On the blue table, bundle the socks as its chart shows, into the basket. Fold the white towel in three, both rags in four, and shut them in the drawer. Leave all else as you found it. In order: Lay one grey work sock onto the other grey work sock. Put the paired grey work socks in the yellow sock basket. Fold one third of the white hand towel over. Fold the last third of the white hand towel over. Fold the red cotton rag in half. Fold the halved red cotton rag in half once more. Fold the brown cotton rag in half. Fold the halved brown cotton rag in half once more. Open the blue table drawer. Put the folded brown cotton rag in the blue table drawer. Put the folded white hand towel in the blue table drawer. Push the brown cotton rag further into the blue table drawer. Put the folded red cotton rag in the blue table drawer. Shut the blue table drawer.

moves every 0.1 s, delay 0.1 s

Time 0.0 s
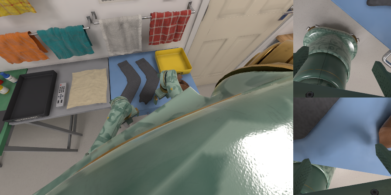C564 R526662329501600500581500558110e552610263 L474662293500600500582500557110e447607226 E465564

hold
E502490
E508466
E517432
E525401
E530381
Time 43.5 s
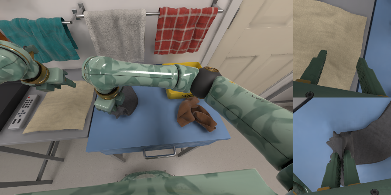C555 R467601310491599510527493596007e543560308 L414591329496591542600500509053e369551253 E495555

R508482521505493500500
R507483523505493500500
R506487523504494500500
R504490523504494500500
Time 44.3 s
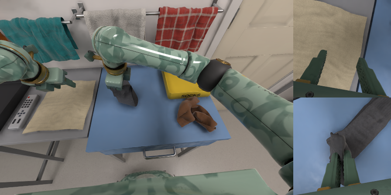C555 R472590329488597521508480598007e547556310 L414591329496591542600500509053e368551253 E495555

R496508525506492501500
R496510525506492500500
R495511524506491500500
R495512523506492501500
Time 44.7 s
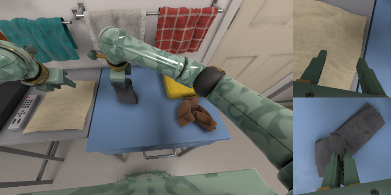C555 R470594340485595526496473596007e546561308 L414591329496591542600500509053e368551253 E495555

R496512522506493501500
R496512521505493501500
R495514519504494501500
R494515518504495501500
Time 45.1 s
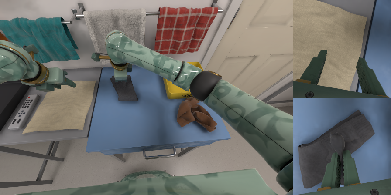C555 R468599349481593531485466593007e544564307 L414591329496591542600500509053e368551253 E495555

R494516517504495500500
R494518516504495500500
R493518515503496501500
R493518513503496501500
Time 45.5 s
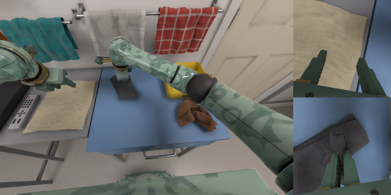C555 R466607358478591534478461589007e541565305 L414591329496591542600500509053e369551253 E495555

R495514510503497501500
R496511506502498500500
R498505503501499500500
hold
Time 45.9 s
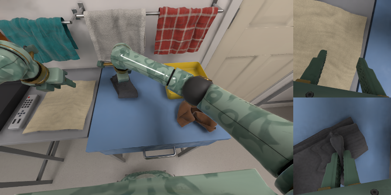C555 R464612361477590536475459588007e538566304 L414591329496591542600500509053e368551253 E495555

hold
hold
hold
R500499500500500500508
R500499500500500500518
